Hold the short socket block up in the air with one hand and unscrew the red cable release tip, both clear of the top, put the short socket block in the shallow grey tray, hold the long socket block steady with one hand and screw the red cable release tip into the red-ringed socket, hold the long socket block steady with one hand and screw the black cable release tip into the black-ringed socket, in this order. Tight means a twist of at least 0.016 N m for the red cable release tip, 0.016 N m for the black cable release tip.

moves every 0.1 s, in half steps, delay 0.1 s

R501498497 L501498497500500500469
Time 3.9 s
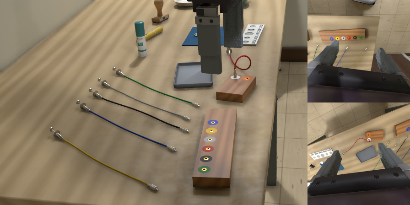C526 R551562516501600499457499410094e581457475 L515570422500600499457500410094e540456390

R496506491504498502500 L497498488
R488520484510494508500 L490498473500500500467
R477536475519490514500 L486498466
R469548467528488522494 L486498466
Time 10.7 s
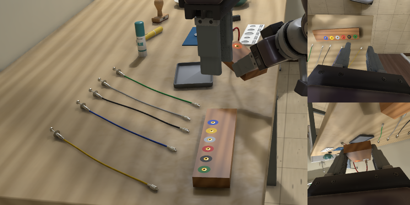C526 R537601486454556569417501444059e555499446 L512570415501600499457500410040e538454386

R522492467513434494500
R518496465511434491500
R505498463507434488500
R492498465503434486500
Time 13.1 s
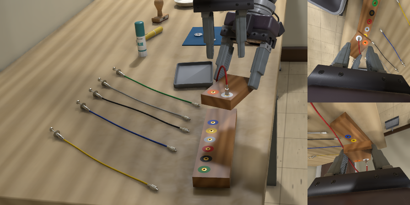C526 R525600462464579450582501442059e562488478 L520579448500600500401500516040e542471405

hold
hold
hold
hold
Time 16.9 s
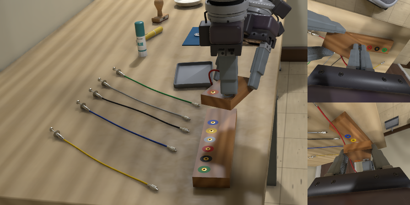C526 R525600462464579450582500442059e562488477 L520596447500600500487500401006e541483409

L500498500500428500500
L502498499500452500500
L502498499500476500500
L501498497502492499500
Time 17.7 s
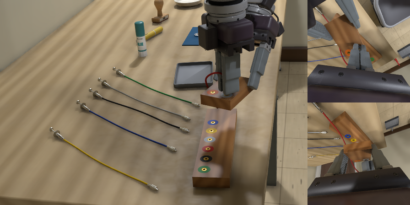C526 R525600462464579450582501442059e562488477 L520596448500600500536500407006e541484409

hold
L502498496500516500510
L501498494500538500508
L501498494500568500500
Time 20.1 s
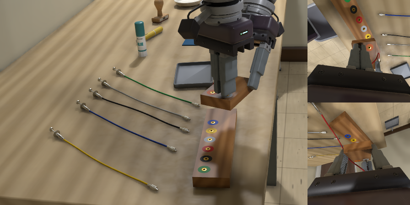C526 R525600462464579450582500442059e562488477 L519596447500600500433500574006e540484408

L504498495500390500500
L504498495502390499500
L504498495502392499500
L505498497499392498500
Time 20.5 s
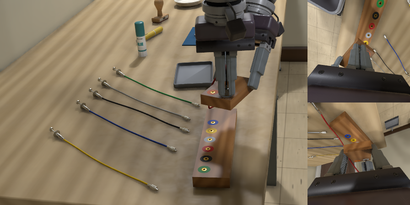C526 R525600462464579450582500442059e562488477 L519596447500600500400500502006e540483408

L505498497499390498500
L506500498502390499500
L504500500502390499500
L504498500502392499500
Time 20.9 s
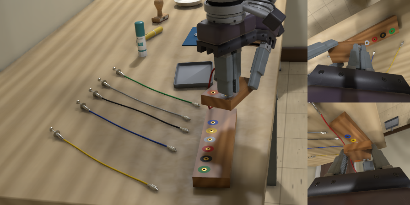C526 R525600462464579450582500443059e562488477 L520596447500600500430500429006e541483409

L503498501502392499500
L503498501502390499500
L503498501501394497500
L502498499499420498500
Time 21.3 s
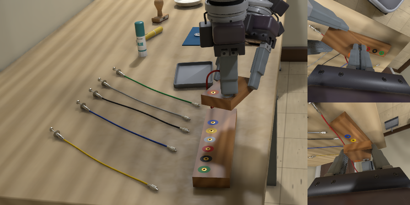C526 R525600462464579450582500443059e562488477 L520596448500600500503500400006e541484409

L502498499500448500500
L502498499500474500500
hold
hold
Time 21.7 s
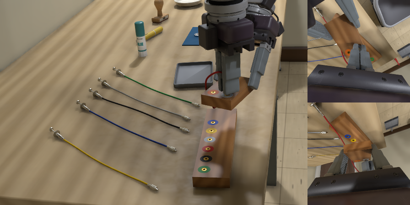C526 R525600462464579450582500443059e562488477 L520596448500600499536499407006e541484409

hold
L502498496500516500510
L502498496500538500508
L501498494500568500500
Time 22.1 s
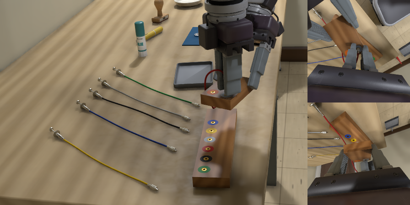C526 R525600462464579450582501442059e562488477 L520596448500600499528499404016e541484409

L500498493500594500500
L500498493500608500500
L498498494500610500500
L498498494500608500500
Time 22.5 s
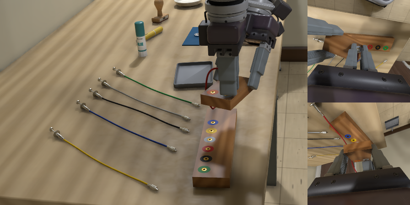C526 R525600462464579450582501442059e562488477 L520596447500600499460499408014e541484409

L500498496500608500500
L498498497501610502500
L498498497501610502500
L497498495500610500500
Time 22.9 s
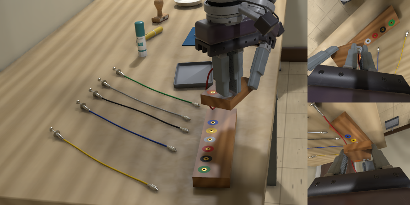C526 R525600462464579450582501442059e562488477 L520596447500600500406500466014e541484408

L496498498500608500500
L497498499500608500500
L497498499499610503500
L497498499499610503500
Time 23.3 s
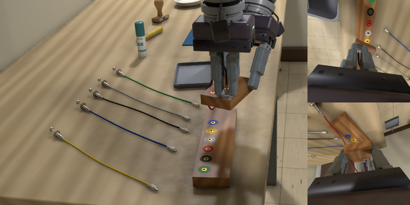C526 R525600462464579450582501442059e562488477 L519596447500600500411500545014e540484408

L499498498500604500500
L499498498500580500500
L499500498500550500486
L502500499500510500500
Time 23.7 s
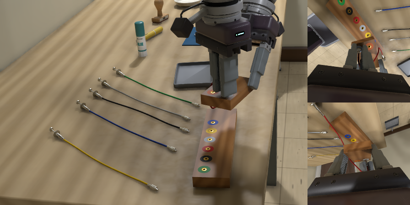C526 R525600462464579450582501442059e562488477 L518596447500600500458500591014e540484408

L502498496500472500500
L504498495501432502500
L504498495500404500500
L504498495502392499500
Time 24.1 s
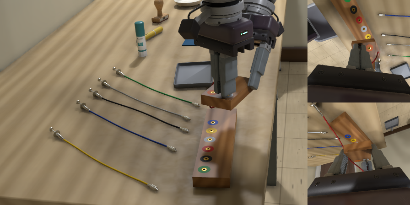C526 R525600462464579450582500443059e562488477 L519596447500600500433500574006e540484408

L504498495502392499500
L504498495500392500500
L505498497499392498500
L506498498502390499500
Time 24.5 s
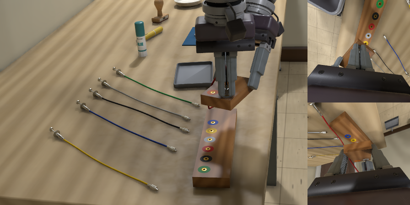C526 R525600462464579450582500442059e562488477 L519596446499600500400499503006e541484408

L506498498502390499500
L504498500502390499500
L503498501502392499500
L503498501502392499500
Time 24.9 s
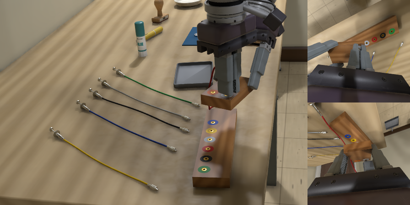C526 R525600462464579450582500442059e562488477 L520596447500600500430500429006e541484408

L503498501502390499500
L503498501502390499500
L502498499500396500500
L500498500500420500500
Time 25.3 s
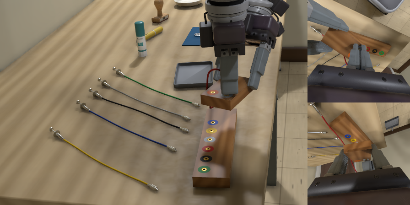C526 R525600462464579450582500442059e562488477 L521596448500600500503500400006e541484408

L499500498502448499500
L501500497502474499500
hold
hold
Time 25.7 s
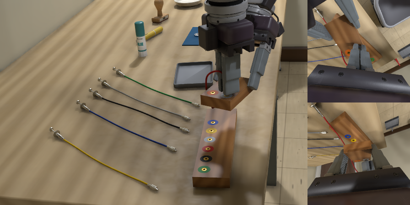C526 R525600462464579450582501442059e562488477 L520596448500600500536500407006e541484409

hold
L502498496498516501510
L501498494498538501508
L500498496500568500500
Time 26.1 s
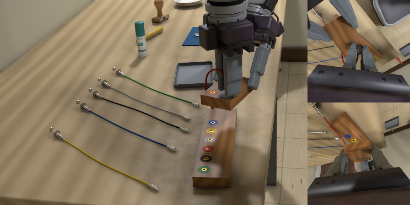C526 R525600462464579450582501442059e562488477 L521596448500600500528500404016e541484409

L501498494500594500500
L500498493500606500500
L498498494500610500500
L498498494500610500500
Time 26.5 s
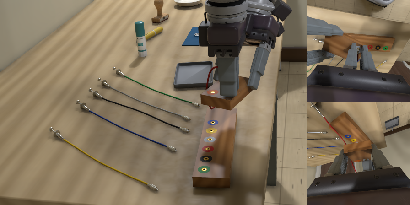C526 R525600462464579450582501442059e562488477 L520596447500600500460500408014e541484408

L500498496501608502500
L498498497501608502500
L497498495498610501500
L497498495498610501500
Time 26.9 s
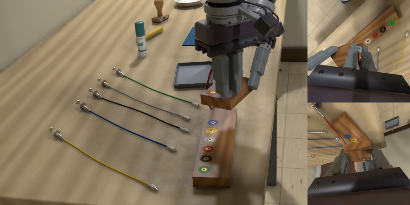C526 R525600462464579450582501442059e562488477 L520596447500600500406500466014e541484408

L498498497500608500500
L497498499500608500500
L497498499501610502500
L497498499501610502500
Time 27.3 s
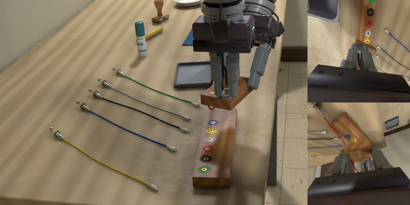C526 R525600462464579450582501442059e562488477 L519596446500600500411501545014e540484408

L500498500501604502500
L500498500500580500500
L500498500498550501486
L501498497500510500500
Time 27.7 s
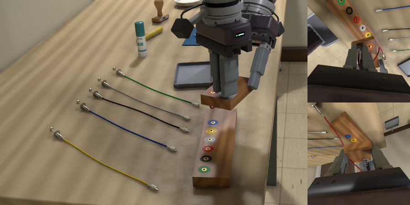C526 R525600462464579450582501442059e562488477 L518596447500600500458500591014e540485408

L502498496501472502500
L503500493500432500500
L503498493500404500500
L503498493500394500500
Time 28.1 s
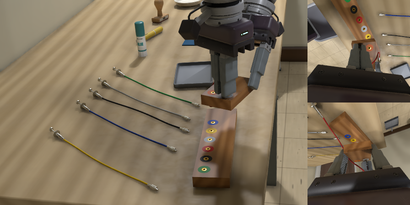C526 R525600462464579450582500442059e562488477 L519596447500600500433500574006e540485408

L506498494502392499500
L507500496502390499500
L505498497499390498500
L505498497499392498500
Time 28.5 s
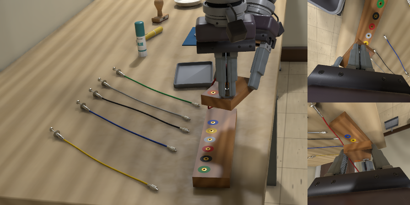C526 R525600462464579450582500443059e562488477 L519596446499600500400499502006e541484408

L505498497502392499500
L505500497502390499500
L504498500501390497500
L503498501499392498500
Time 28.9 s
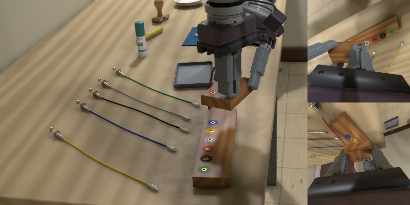C526 R525600462464579450582500443059e562488477 L520596447500600500430500429006e541484408

L503498501500392500500
L503500501502390499500
L502498499502394499500
L502498499500420500500
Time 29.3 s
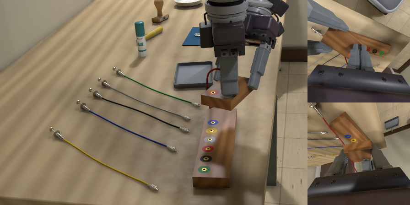C526 R525600462464579450582501442059e562488477 L521596448500600500503500400006e541484408

L501498497500448500500
L501498497500474500500
hold
hold
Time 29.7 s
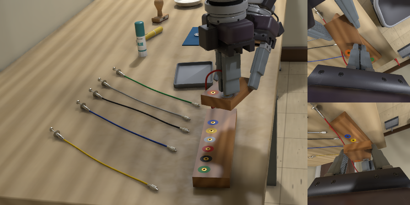C526 R525600462464579450582500442059e562488477 L520596448500600500536500407006e541485408

hold
L502500496500516500510
L501500494500538500508
L501498494500568500500
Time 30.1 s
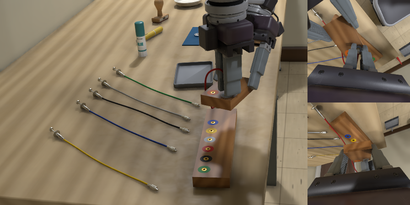C526 R525600462464579450582501442059e562488477 L521596448500600500528500404016e541485408

L500496496500592500500
L498498494500602500500
L498498494500604500500
L500498496501604502500
